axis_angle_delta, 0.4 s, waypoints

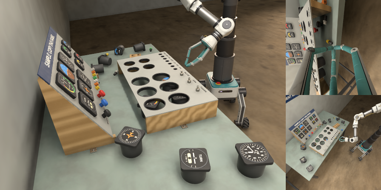R 632 -386 843, 26 -74 -62, 26 67 -69, 0, tips 0 -5 199, 6 4 200, -5 4 200. Base. Camera 1819 -525 1392, -84 -9 -53, -6 100 -8

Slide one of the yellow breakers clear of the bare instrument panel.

position: -0.1 -0.3 -0.4; rotation: -0.37 0.70 0.61 24.7; thumb: 0.0 0.4 -0.1; index: -0.6 -0.3 -0.2; middle: 0.6 -0.3 -0.2
base: 0.0 0.0 0.0
